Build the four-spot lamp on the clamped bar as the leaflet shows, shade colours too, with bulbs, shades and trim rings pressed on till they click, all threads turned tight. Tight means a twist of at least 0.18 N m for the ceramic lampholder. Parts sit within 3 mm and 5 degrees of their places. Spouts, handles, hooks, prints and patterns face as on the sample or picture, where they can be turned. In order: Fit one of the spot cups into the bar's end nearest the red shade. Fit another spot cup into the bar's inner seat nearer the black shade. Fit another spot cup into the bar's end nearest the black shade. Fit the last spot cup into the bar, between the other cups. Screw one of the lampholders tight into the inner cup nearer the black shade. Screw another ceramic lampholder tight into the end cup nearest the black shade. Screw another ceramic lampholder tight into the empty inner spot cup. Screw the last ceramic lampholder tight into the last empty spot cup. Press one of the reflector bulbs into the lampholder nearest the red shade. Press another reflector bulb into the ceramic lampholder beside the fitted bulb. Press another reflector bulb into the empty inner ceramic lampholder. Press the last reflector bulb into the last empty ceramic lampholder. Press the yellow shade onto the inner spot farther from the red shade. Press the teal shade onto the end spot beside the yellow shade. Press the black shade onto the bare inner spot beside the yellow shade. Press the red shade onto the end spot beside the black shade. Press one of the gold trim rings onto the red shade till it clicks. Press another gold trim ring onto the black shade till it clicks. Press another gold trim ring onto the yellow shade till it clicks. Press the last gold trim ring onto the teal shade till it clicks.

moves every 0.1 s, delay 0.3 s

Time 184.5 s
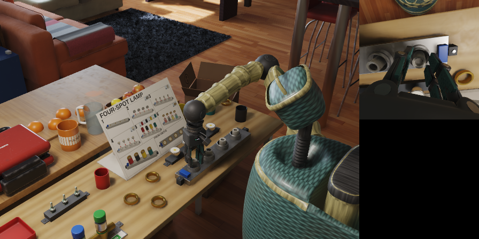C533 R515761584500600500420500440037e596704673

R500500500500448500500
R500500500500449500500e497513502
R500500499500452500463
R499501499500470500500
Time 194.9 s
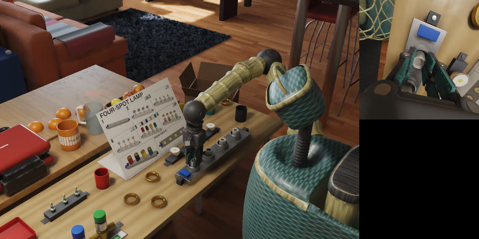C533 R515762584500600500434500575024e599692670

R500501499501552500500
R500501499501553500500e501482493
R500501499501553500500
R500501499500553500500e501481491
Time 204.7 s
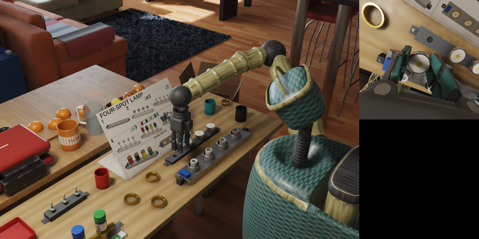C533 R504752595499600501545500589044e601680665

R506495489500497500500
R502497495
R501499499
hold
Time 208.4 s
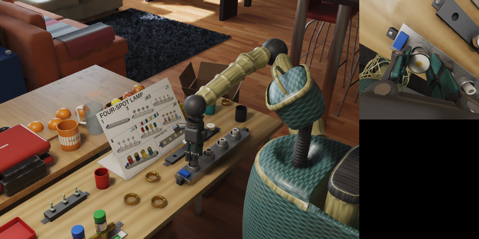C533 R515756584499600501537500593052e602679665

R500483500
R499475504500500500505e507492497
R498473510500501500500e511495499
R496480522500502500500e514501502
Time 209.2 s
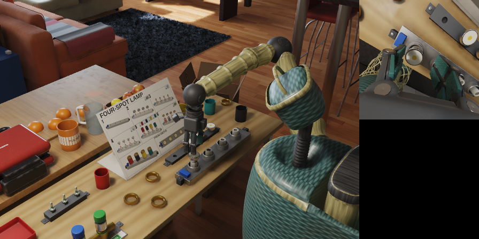C533 R514745591500600500538500592065e609678666

R493518545501503500500e514517509
R494516538e510515507
R495515530501502500500
R496513521
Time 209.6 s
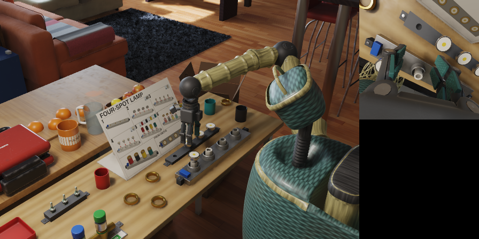C533 R510751612500600499542500591065e616686671

R498510511
R499506504
hold
hold
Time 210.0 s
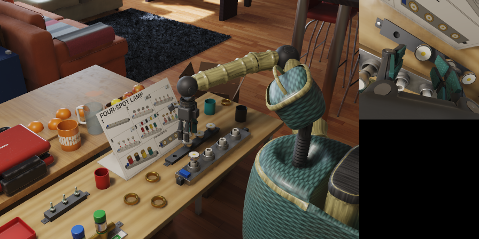C533 R508757624501600500545500590065e618690672

hold
R500500500
R500504501
R501512501
R501518501e500510504
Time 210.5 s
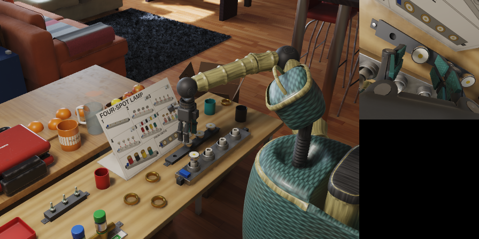C533 R508758624500600500544500590065e618690672

R500520501
R500518500
R500513499
R500507499
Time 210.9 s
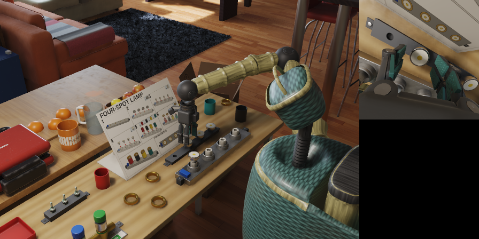C533 R508763625500600500545500590065e617693674

hold
hold
R500499500500500501460
R500500500500500501460
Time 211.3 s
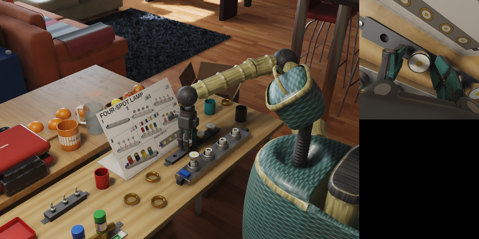C533 R508768625500600500544500590065e617695674

R500500500500500500460
R500500500500500499460
R499500499500500500490
R499500499500500500490
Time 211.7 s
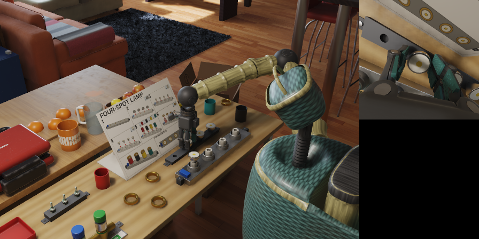C533 R509768625500600500544500590044e617695674

R500500500500500500490
hold
hold
hold
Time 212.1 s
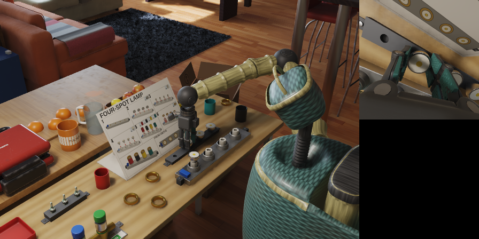C533 R508768625500600500544500590044e617694674

hold
R500489499e503498500
R502477497e504493498
R510468488e509487496
R519467478e513485495
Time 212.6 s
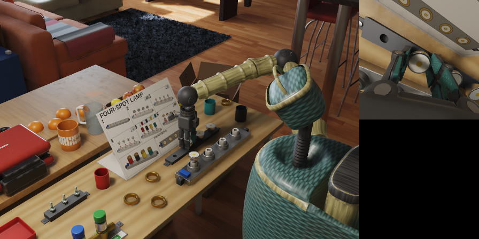C533 R508767625500600500544500590044e617694674

R525472471e514486495
R527478468e513487495
R524484472e511490496
R519487477e508493497
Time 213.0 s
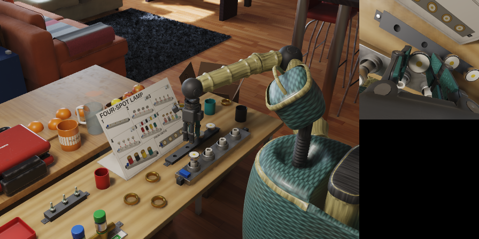C533 R516754617499600501544500590044e623688672

R513492484
R507496491
R503498496
hold
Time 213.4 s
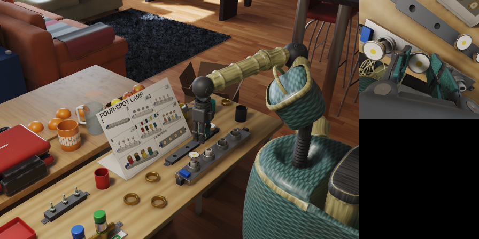C533 R524748607500600501544500590044e627685671

hold
hold
R507503495
R514506492
R515508492
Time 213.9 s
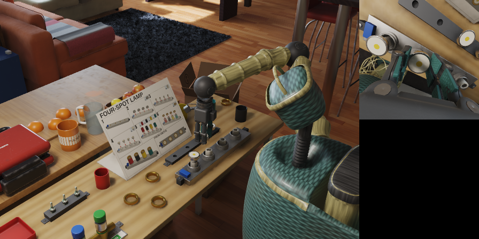C533 R525748606500600500544500590044e627684670

R510509494
R505511497e501507503
R501512499
R500513500
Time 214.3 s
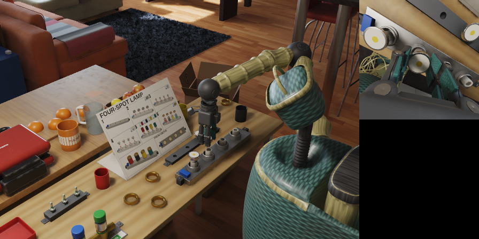C533 R530750604500600500544500590044e630685671

R500512499
R500513499
R500514499
R499515499
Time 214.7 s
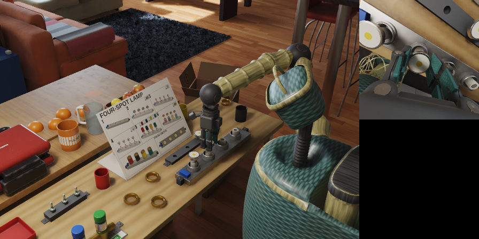C533 R531756603500600500545500590044e629687672

hold
hold
R500512499
R500508499
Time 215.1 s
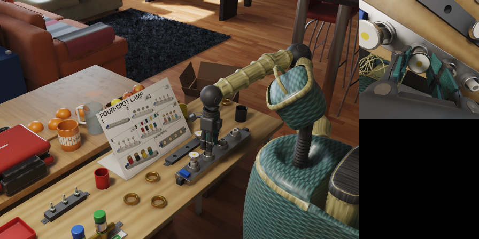C533 R531756603500600501545499590044e629687672

R500505499e499506502
R500502499
R500500499
R500499499
R500498500
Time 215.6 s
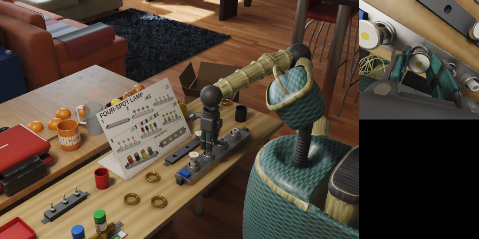C533 R531756603500600501545499590044e630688672

hold
hold
R500500500
R500501500
hold
hold
R500501499499500500516
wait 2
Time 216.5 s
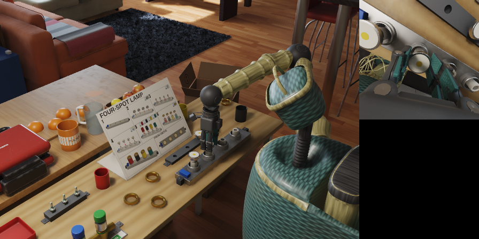C533 R531756603500600501545499590044e630688672

hold
R499494500
R499484500
R499476503
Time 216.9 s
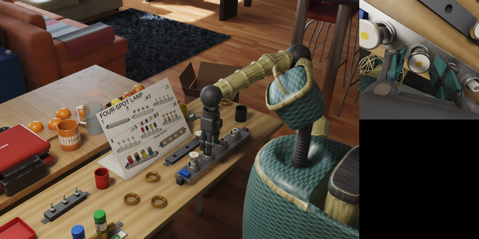C533 R531756603500600500545500590060e630688672

R498473509e507494497
R495480520500500500505e508501500
R492493533e508508502
R491505542e509514504
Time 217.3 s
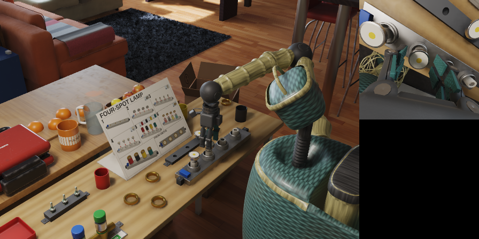C533 R531749604500600500544500590060e632685670

R490513546e509518506
R490517546e507518506
R490519544e503514504
R491518537e502513504
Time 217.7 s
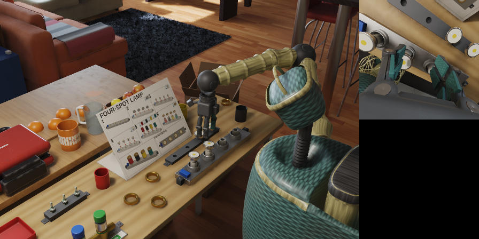C533 R527747619500600499544501590065e636690672

R493516528501500500500
R496513519
R497510510
R499506504
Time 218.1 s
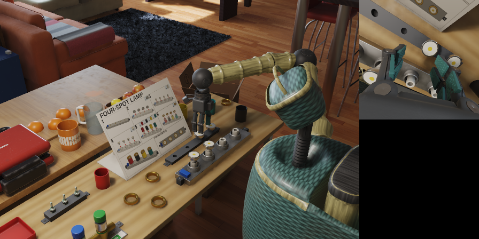C533 R523754637500600499544501590065e638696674

hold
hold
R499500499
hold
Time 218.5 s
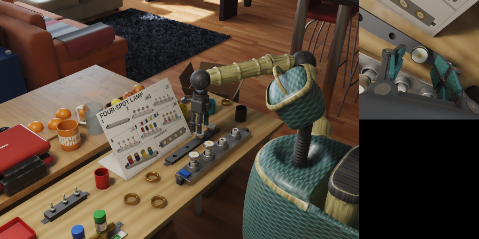C533 R522758641500600500544500590065e638697675

hold
R500508499
R500516499
R500520500
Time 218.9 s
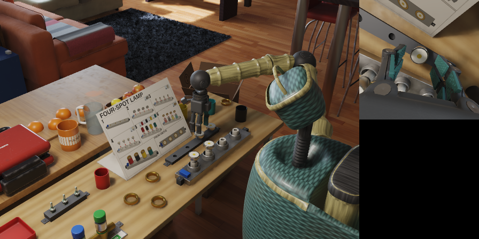C533 R522758641500600500544500590065e638697675

R500519500e499510503
R500514500
R500510500
R500505499
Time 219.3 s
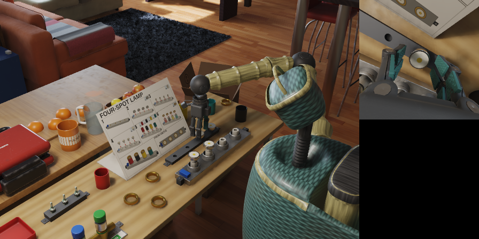C533 R522766641500600500544500590065e637700676

R500501499
hold
R500499500500501500460
R500500500500501500460
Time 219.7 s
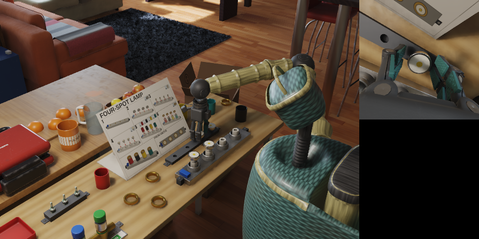C533 R522768641500600500544500590065e637701676

R500500499500500500460
R500500499500500500460
R499500500501500500490
R499500500500500500490
R500500499500500500490
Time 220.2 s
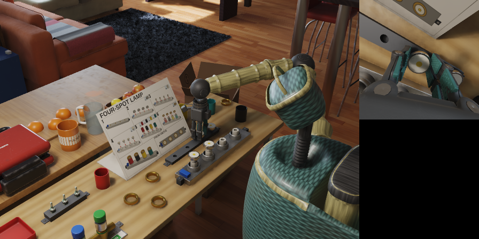C533 R522768641500600500545500589044e637701676

hold
hold
hold
hold
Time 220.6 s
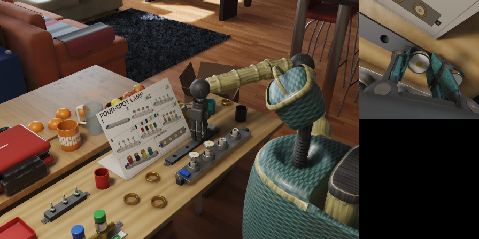C533 R522768641500600500545500589044e637701676

R500489499
R502477497
R511469489e510491496
R521467481e517494496
R529471476
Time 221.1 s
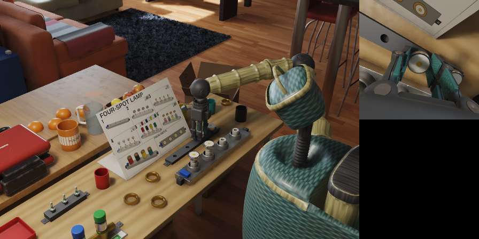C533 R522765641500600500545500589044e638699675

R532477474
R528483476
R522488480
R515492487e509501498
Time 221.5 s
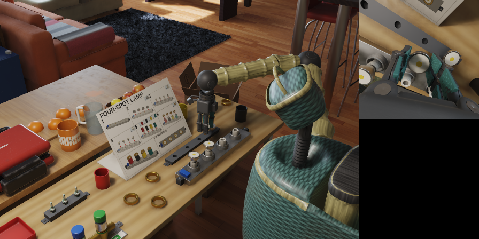C533 R532753633499600501545500589043e647696673

R509495492
R504498496
hold
hold
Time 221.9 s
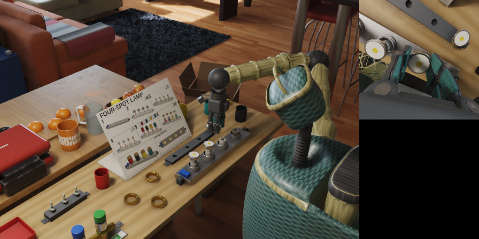C533 R541748626499600501545500589043e652696672

hold
R507503496
R513506492
R513508492
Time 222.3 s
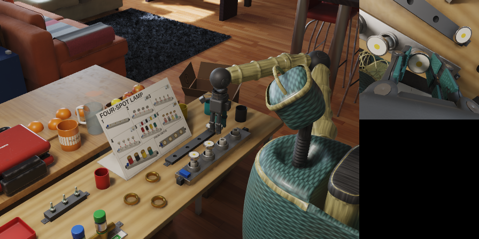C533 R542748625500600500545500589043e652696672

R509510495
R504511497
R501512499
R500512499
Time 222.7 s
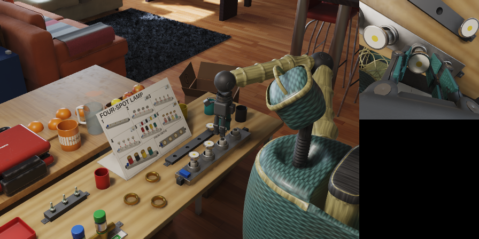C533 R547751623499600500545500589043e656698672

R499513499
R499513500e499507502
R499515499e499510503
R499516499
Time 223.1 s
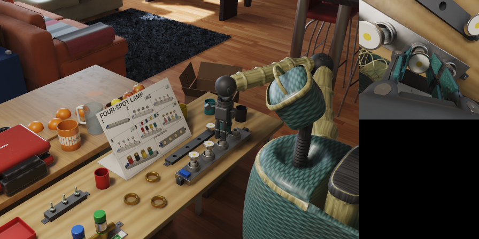C533 R547756622500600501545500589044e656699672

R499516499499500499500
hold
hold
R499512499
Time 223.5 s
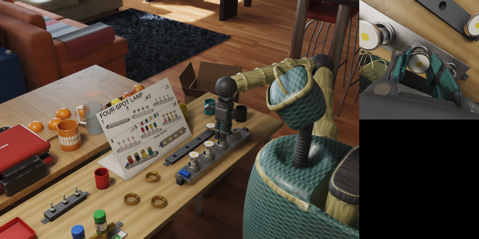C533 R547756623500600501545499589044e656700672

R500509499
R500505499
R500502499
R500500499
R500499499
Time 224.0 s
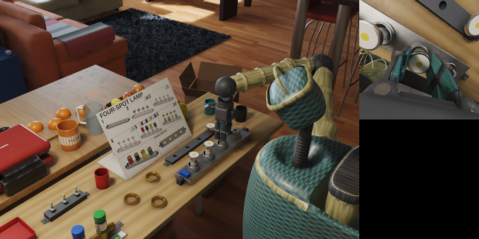C533 R547756623500600501545499589044e657700672

R500498499
hold
hold
R500500500
R500501500
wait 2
R500501500499500500516
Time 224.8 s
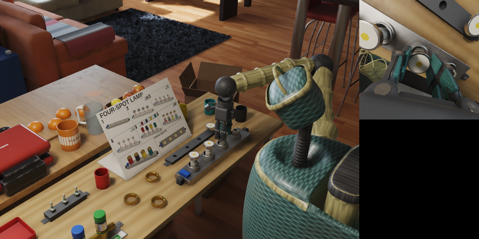C533 R547756623500600501545499589044e657700672

hold
hold
R499500499
R499494499
